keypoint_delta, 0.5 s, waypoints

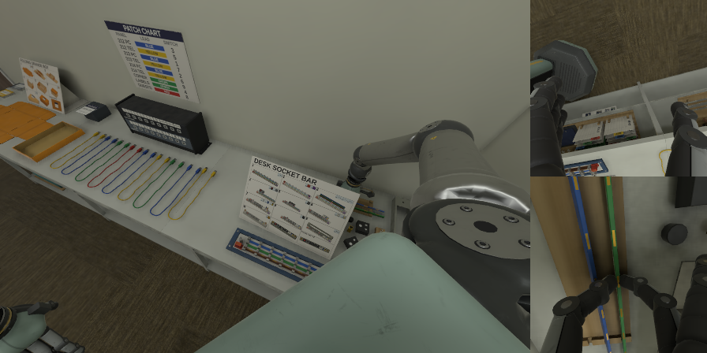R 364 817 522, -2 100 -4, -38 -4 -92, 0, tips 0 -10 144, 23 92 138, 0 7 146, -23 96 135. L -504 629 32, 1 100 0, -71 1 70, 126, tips 0 76 145, 23 -74 147, 0 -74 147, -23 -74 147. Base. Head -30 50. Camera 839, 0 77 64, 100 0 0

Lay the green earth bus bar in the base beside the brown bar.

R500487501t500515493i500496502m500478488r500488508 L500500500500500500500500500i500500500m500500500r500500500 B500500500
